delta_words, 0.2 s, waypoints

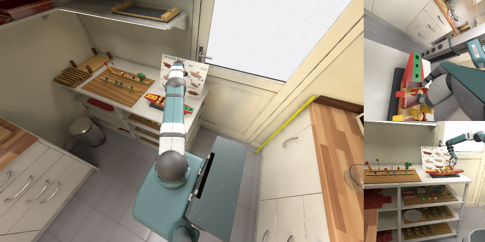R -28 730 727, -31 95 5, 39 17 -90, 14, tips 15 27 124, 15 68 125, 6 44 74. Base. Head -65 55. Camera 1671, 0 82 57, 100 0 0

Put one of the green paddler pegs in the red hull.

R right 7 up 4 away 8 tipaway 7 ccw 13 tipleft 7 close 1t500500500i500500500m500500500 B500500500
